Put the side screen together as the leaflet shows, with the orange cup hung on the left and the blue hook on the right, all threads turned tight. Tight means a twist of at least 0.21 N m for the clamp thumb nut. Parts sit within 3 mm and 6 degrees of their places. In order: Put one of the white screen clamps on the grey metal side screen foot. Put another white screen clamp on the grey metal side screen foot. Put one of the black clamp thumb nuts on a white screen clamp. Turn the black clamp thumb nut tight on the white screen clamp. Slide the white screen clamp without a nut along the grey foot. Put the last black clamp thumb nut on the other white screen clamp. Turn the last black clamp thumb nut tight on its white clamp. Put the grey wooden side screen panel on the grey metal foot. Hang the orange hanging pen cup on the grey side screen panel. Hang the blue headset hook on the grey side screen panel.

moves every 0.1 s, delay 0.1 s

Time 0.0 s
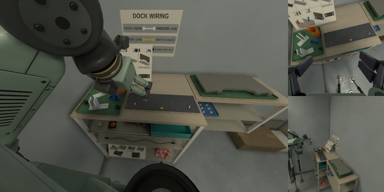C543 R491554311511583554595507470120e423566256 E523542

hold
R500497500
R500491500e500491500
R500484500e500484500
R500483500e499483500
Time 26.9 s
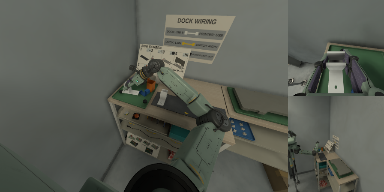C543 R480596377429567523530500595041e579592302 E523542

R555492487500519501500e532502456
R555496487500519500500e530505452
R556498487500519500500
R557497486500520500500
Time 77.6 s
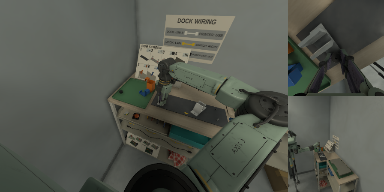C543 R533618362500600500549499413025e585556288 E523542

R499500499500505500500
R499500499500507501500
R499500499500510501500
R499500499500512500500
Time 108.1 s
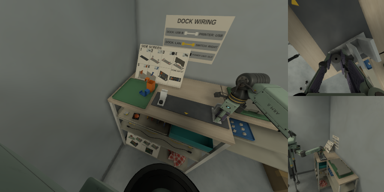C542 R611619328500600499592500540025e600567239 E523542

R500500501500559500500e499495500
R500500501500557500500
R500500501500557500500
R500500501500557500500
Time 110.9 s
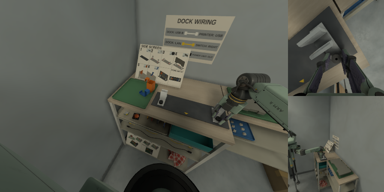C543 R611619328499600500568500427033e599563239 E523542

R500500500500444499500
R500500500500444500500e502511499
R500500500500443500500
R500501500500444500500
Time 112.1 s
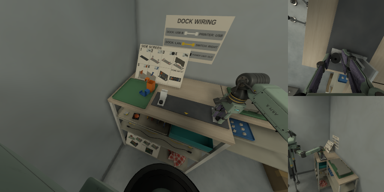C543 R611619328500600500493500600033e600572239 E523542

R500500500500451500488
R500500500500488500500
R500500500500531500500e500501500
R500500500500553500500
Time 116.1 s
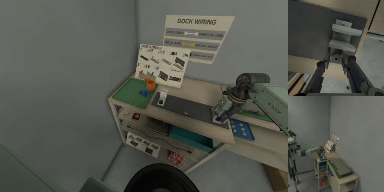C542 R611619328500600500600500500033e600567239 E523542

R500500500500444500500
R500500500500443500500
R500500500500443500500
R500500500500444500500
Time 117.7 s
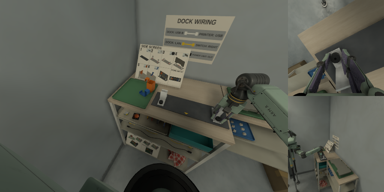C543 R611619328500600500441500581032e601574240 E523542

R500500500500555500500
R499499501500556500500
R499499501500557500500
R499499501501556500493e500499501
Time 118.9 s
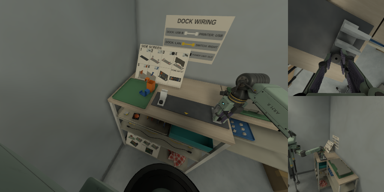C542 R611619328500600499598500478025e599566239 E523542

R500499501500556500500
R500499501500556499500
R500499501500556499500
R500499501500557500500
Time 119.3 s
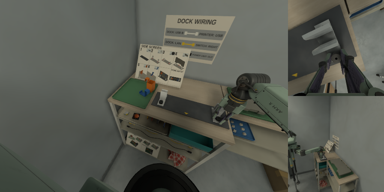C543 R611619328499600500551500414025e598562239 E523542

R500499501500557500500
R500499500500554500500
R500499500500542500500
R500499500500527500500
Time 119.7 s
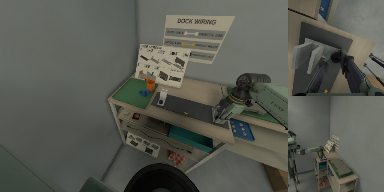C543 R611619328499600500475500403025e597557238 E523542

R500499500500520500500
R500499500500519500500
R500499500500519500500
R499499500500521500500e499497501
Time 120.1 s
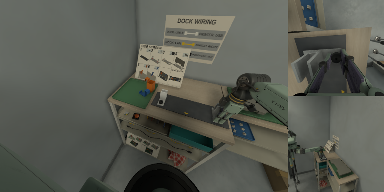C543 R611619328500600501447500415025e597555238 E523542

R499499500499533500500
R499499500499540500500
R499499500500510500500
R499499500500469500510
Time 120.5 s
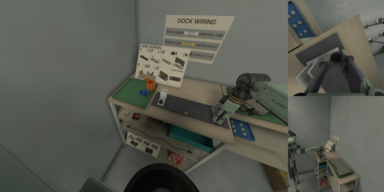C543 R611619328500600500418500443025e596553239 E523542

R499499500500448500508
R499499500500443500500
R500500500500443500500
R501500500500444500500
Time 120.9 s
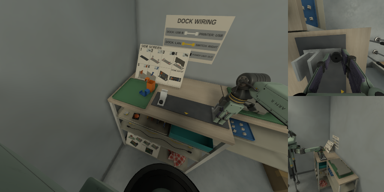C542 R611619328500600500484500401033e597558239 E523542

R500500500500445500500e504515500
R500500500500444500500
R500501500500444500500
R500500500500443500500
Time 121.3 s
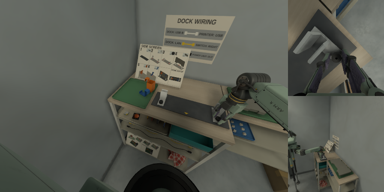C543 R611619328500600500552500415033e599563239 E523542

R500500500500445500500
R500500500500443500500
R500500500500444500500
R500500500500443500500
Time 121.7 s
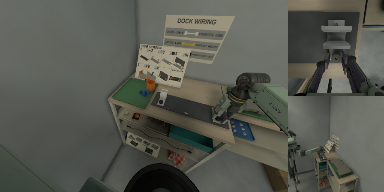C543 R611619328500600500598500479033e599567239 E523542

R500500500500443500500
R500500500500443500500
R500501500500444500500
R500500500500444500500
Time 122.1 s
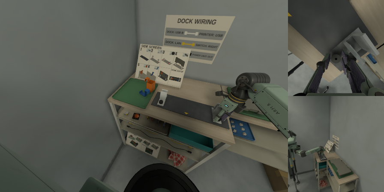C542 R611619328500600500582500557033e600569239 E523542

R500500500500444500500
R500500500500444500500
R500500500500444500500
R500500500500442500500
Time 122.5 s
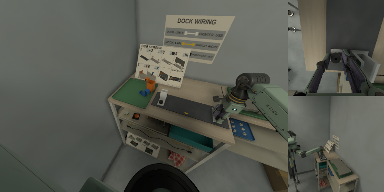C543 R611619328500600500514500599033e600572240 E523542

R500500500500444500500
R500500500500451500488
R500500500500490500500e498487497
R500500500500530500500
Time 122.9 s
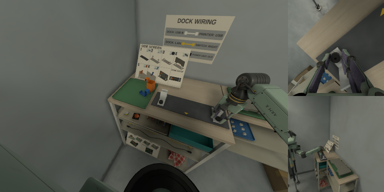C543 R611619328500600500445500584031e600571239 E523542

R500500500500553500500
R499500501500557500493
R499500501500558500500
R499500501500557500500
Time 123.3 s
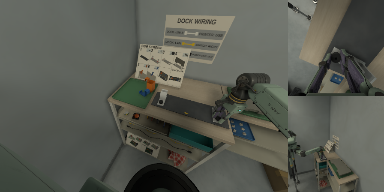C542 R611619328501600500515500599025e599567239 E523542

R499500501500556500500
R499500501500557500500
R499500501500557500500
R499499501500557500500
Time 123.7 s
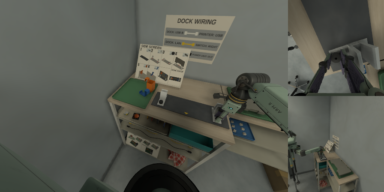C542 R611619328500600499588500548025e599563239 E523542

R499499501500557500500
R499499501500556500500e500498501
R499499501500557500500
R499499501500555500500
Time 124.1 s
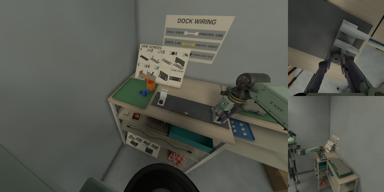C543 R611619328500600499598500478025e598561239 E523542

R499499501500557500500
R500499501500557500500
R500499501500556500500
R500499501500557500500
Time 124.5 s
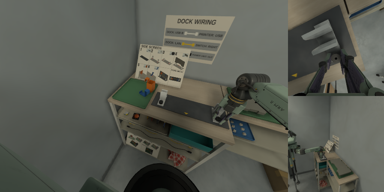C542 R611619328500600500551500414025e597556239 E523542

R500499501500557500500e496489500
R500499501500557500500e498494501
R500499501500556500500e501503500
R500499501500557500500e501503500
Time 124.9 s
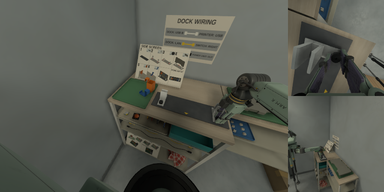C543 R611619328500600500461500408025e596554239 E523542

R500499501500556500500
R500499501500553500500
R500499501500534500500
hold
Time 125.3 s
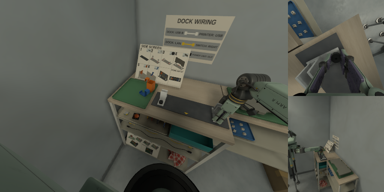C542 R611619328500600500412500453025e595551239 E523542

R500499501500502500500
R500499501500500500500
hold
R500499501500496500510
R500499501500476500508
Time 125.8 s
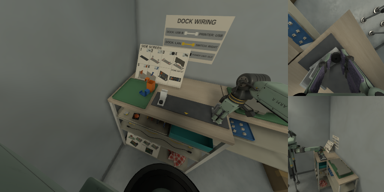C542 R611619328500600500411500454025e595551239 E523542

R500499501500455500500e505514499
R500500499500445500500
R500500499500442500500
R500500499500443500500
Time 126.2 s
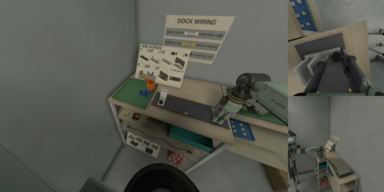C542 R611619328500600500465500406033e597556239 E523542

R500501500500443500500
R500501500500443500500
R499500500500443500500
R500500500500442500500
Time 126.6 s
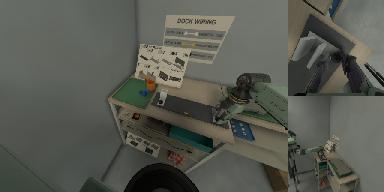C543 R611619328499600500536500407033e598561239 E523542

R500500500500443500500
R500500500500443500500
R500500500501443500500
R500500500501442500500
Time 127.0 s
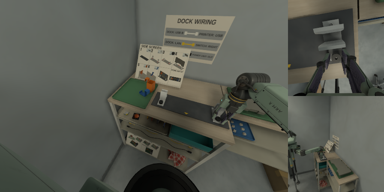C543 R611619328500600500597500474033e599565239 E523542

R500500500500443500500
R500501500500444500500
R500500500500442500500
R500500500500443500500
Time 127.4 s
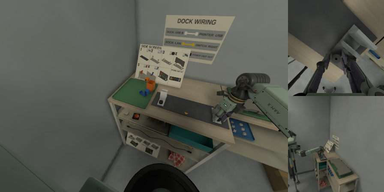C543 R611619328500600500589500546033e600568239 E523542

R500500500500443500500
R500500500500443500500
R500500500500442500500
R500500500500442500500
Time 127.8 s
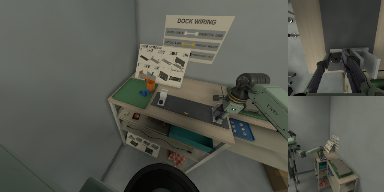C543 R611619328500600500526500597033e600571239 E523542

R500500500500444500500
R500500500501442500500
R500500500501449500488e501509500
R500500500500488500500
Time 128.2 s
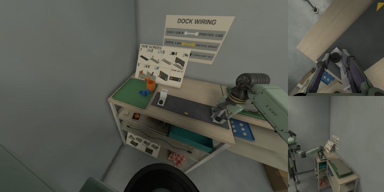C543 R611619328500600501447500585033e601574239 E523542

R500500500499530500500
R500500500500552500500
R499500501500556500500
R500500501500557500500
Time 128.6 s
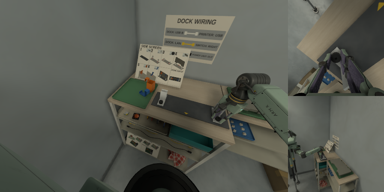C542 R611619328500600500495500600025e600572239 E523542

R499500501500556500493
R499499501500556500504
R499499501500557500500
R499499501500556500500
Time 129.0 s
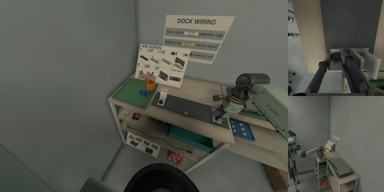C542 R611619328500600500561500579025e600569239 E523542

R499499501500557500500
R499499501500557500500e499495500
R499499501500556500500
R499499501500557500500
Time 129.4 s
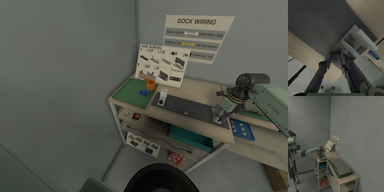C542 R611619328500600500600500508025e599567239 E523542

R499499501500556500500
R499499501500557500500
R499499501500557500500
R499499501500556500500
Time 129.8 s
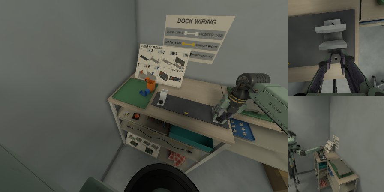C542 R611619328500600500567500426025e599563239 E523542

R499499501500557500500
R499499501500556500500
R499499501500556500500
R499499501500556500500e498491501
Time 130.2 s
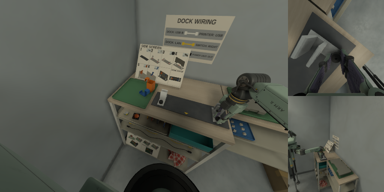C542 R611619328500600500502500400025e597558239 E523542

R499499501500554500500
R500500500500500500500
hold
hold
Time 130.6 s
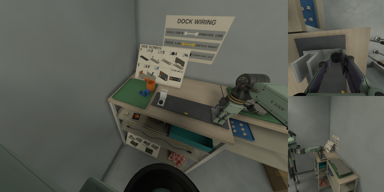C543 R611619328500600500470500405025e597558238 E523542

hold
hold
R500500500500499500490
R500500500500501500500
R500500500500502500500
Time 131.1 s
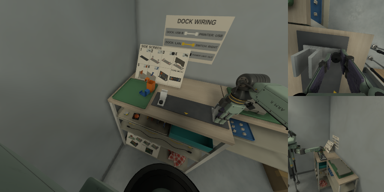C542 R611619328500600500471500404025e597558239 E523542

R500500500500506500500
R500500500500509500500
R500500500500509500500
R500500500500506500500
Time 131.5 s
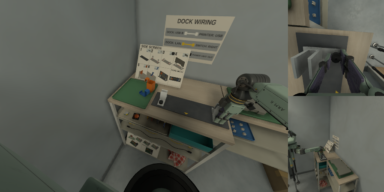C542 R611619328500600500463500407025e597557239 E523542

R500500500500505500500
R500500500500505500500
R500500500500505500500
R500500500500505500500
